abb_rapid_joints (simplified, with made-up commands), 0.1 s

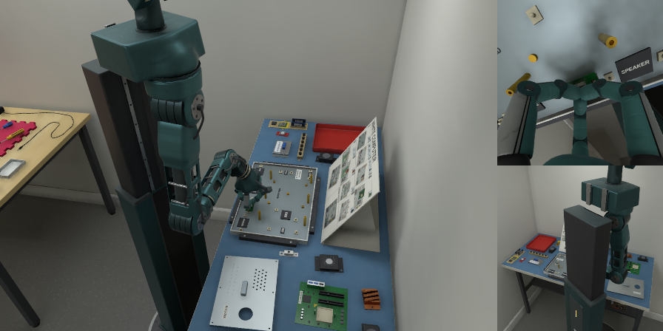R joints -110 -14 115 -30 -73 -131, 39 264 30, 0 1 -100, -45 -89 -1, 0, tips 0 -7 136, 7 4 135, -8 5 136. Torso joints 751. Base. Camera 786 -492 1043, -55 56 -62, 74 67 -5
MoveAbsJ [-110.2,-14.4,115.2,-29.6,-73.1,-131.2], v10, fine, tool0;
g_MoveTo 0.0;
Set_thumb [0.0,-7.2,135.9];
Set_index [6.6,3.8,135.0];
Set_middle [-7.9,4.5,136.1];
Set_torso [750.6];
Set_base [0.0,0.0,0.0];

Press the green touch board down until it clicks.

MoveAbsJ [-110.2,-14.3,116.1,-29.5,-74.1,-131.7], v40, fine, tool0;
g_MoveTo 0.2;
Set_thumb [0.0,-2.3,132.9];
Set_index [0.3,0.2,130.8];
Set_middle [-0.2,-0.3,130.9];
Set_base [-0.1,0.0,0.0];
